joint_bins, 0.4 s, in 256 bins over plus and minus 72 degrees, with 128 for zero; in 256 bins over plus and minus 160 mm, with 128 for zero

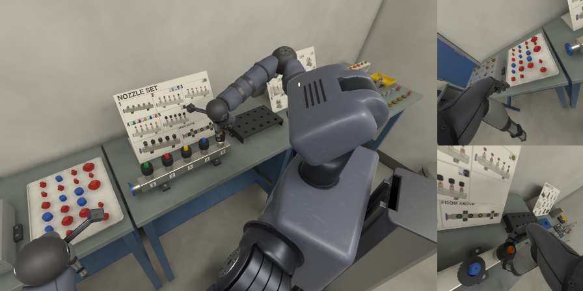R joints 115 42 -115 123 82 -105 149, 445 -240 128, 0 0 -100, 30 -95 0, 33, tips 14 22 124, 24 70 125, 6 70 125, -10 42 56, -22 42 51. L joints 23 65 4 121 63 -93 26, 470 389 168, 0 0 -100, -100 0 0, 96, tips 15 12 123, 21 -106 124, 4 -106 125, -13 -107 122, -28 -104 102. Torso joints 645. Base. Camera 56 360 761, 40 -60 -70, -83 -56 1

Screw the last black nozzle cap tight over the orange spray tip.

128 128 128 129 127 128 127 89 127 111 132 129 138 130 128 137 131 128 128 128 128 128 128 128 128 128 128 128 128 128 255 128 128 128 128 128 128 128 128 128 128 128 128 128 128 128 128 128 128 128
